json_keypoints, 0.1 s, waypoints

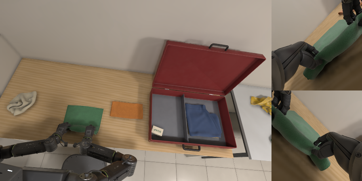R 383 -94 820, 26 2 -97, 96 8 26, 3, tips 16 33 103, 23 49 105, 3 49 105, -11 44 102, -24 44 92. L 383 68 820, 26 -2 -97, -96 9 -26, 8, tips 16 -31 103, 21 -52 106, 3 -51 106, -11 -48 104, -23 -46 92. Base. Camera 180 -328 1965, 45 -7 -89, 7 -99 12
{"right": {"points": [351.9, -96.4, 936.3, 371.8, -94.7, 817.4, 393.9, -92.7, 823.3], "thumb": [16.3, 33.3, 103.4], "index": [22.5, 49.0, 105.3], "middle": [3.4, 48.8, 105.2], "ring": [-11.0, 43.8, 102.2], "little": [-23.5, 44.4, 91.9]}, "left": {"points": [352.0, 71.3, 935.5, 369.6, 69.7, 816.0, 396.3, 67.1, 823.2], "thumb": [16.3, -31.3, 103.5], "index": [20.5, -52.1, 105.7], "middle": [3.3, -51.2, 105.9], "ring": [-10.6, -47.8, 103.6], "little": [-23.0, -46.0, 91.7]}, "base": [0.0, 0.0, 0.000]}

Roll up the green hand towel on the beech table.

{"right": {"points": [382.6, -93.7, 947.3, 385.0, -93.6, 826.9, 404.8, -91.9, 829.0], "thumb": [17.2, 61.3, 88.2], "index": [16.8, 31.8, 97.4], "middle": [4.0, 41.0, 100.8], "ring": [-10.9, 43.0, 101.9], "little": [-23.5, 44.8, 91.9]}, "left": {"points": [383.4, 68.5, 946.1, 385.1, 68.2, 825.7, 405.0, 66.3, 827.7], "thumb": [17.0, -59.9, 88.8], "index": [17.0, -34.3, 98.5], "middle": [3.9, -41.0, 100.5], "ring": [-10.2, -45.2, 102.0], "little": [-22.8, -46.8, 91.7]}, "base": [-0.3, 0.0, 0.000]}
